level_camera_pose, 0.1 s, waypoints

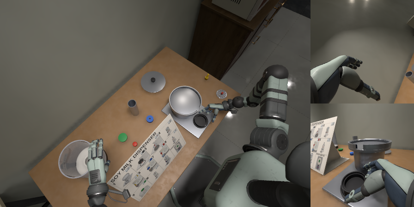R 297 960 336, -52 61 -61, -80 -9 60, 59, tips 13 -9 103, 13 87 104, 5 37 63, -9 33 56. L -207 616 78, -10 70 71, 19 71 -68, 81, tips 13 10 103, 18 -89 104, 3 -89 105, -11 -90 102. Base. Camera 1030, -2 91 41, 100 3 0
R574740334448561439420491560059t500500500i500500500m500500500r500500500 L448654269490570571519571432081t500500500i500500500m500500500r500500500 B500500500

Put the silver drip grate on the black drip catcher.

R578740336444560443425491565045t500511502i500490501r500500499 L448654269491571570520570432081
